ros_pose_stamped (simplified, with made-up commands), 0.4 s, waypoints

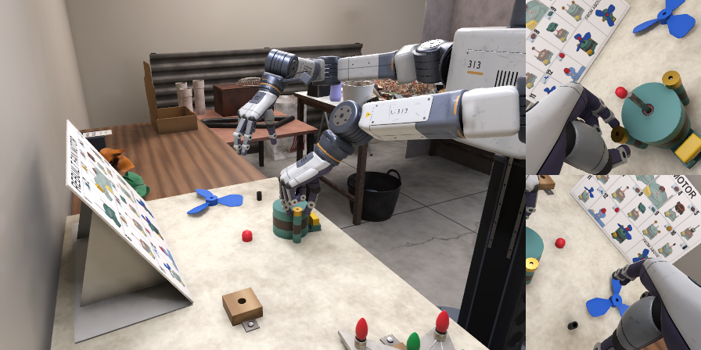R 581 -290 161, 1 1 -100, 94 34 1, 96, tips 15 -11 124, 23 104 125, 7 104 126, -10 40 66, -21 38 59. L 590 -56 82, 0 1 -100, -90 44 0, 14, tips 16 -26 124, 16 -65 126, 6 -44 68, -9 -40 60, -21 -39 53. Base. Camera 942 578 462, -37 -85 -38, -92 40 -2
right_pose: {position: {x: 0.5808, y: -0.2895, z: 0.1615}, orientation: {x: 0.572, y: 0.820, z: 0.004, w: 0.001}}
right_gripper: {position: 0.0960}
right_thumb: {thumb_x: 0.0149, thumb_y: -0.0105, thumb_z: 0.1236}
right_index: {index_x: 0.0233, index_y: 0.1044, index_z: 0.1248}
right_middle: {middle_x: 0.0068, middle_y: 0.1045, middle_z: 0.1257}
right_ring: {ring_x: -0.0100, ring_y: 0.0402, ring_z: 0.0658}
right_little: {little_x: -0.0214, little_y: 0.0385, little_z: 0.0592}
left_pose: {position: {x: 0.5899, y: -0.0562, z: 0.0818}, orientation: {x: -0.530, y: 0.848, z: 0.002, w: 0.001}}
left_gripper: {position: 0.0138}
left_thumb: {thumb_x: 0.0161, thumb_y: -0.0259, thumb_z: 0.1242}
left_index: {index_x: 0.0163, index_y: -0.0651, index_z: 0.1263}
left_middle: {middle_x: 0.0062, middle_y: -0.0442, middle_z: 0.0678}
left_ring: {ring_x: -0.0089, ring_y: -0.0397, ring_z: 0.0598}
left_little: {little_x: -0.0213, little_y: -0.0390, little_z: 0.0535}
base: {forward: 0.0000, left: 0.0000, turn_left: 0.000}

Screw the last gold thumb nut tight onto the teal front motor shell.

right_pose: {position: {x: 0.5810, y: -0.2895, z: 0.1609}, orientation: {x: 0.572, y: 0.820, z: 0.004, w: 0.001}}
right_thumb: {thumb_x: 0.0150, thumb_y: -0.0101, thumb_z: 0.1235}
right_index: {index_x: 0.0233, index_y: 0.1044, index_z: 0.1249}
right_middle: {middle_x: 0.0068, middle_y: 0.1047, middle_z: 0.1257}
right_ring: {ring_x: -0.0101, ring_y: 0.0403, ring_z: 0.0656}
right_little: {little_x: -0.0211, little_y: 0.0385, little_z: 0.0592}
left_pose: {position: {x: 0.5908, y: -0.0572, z: 0.0825}, orientation: {x: -0.799, y: 0.601, z: 0.000, w: 0.002}}
left_gripper: {position: 0.0147}
left_thumb: {thumb_x: 0.0150, thumb_y: -0.0262, thumb_z: 0.1241}
left_index: {index_x: 0.0152, index_y: -0.0679, index_z: 0.1253}
left_middle: {middle_x: 0.0062, middle_y: -0.0442, middle_z: 0.0698}
left_ring: {ring_x: -0.0099, ring_y: -0.0397, ring_z: 0.0638}
left_little: {little_x: -0.0213, little_y: -0.0395, little_z: 0.0567}
base: {forward: 0.0001, left: 0.0000, turn_left: 0.000}
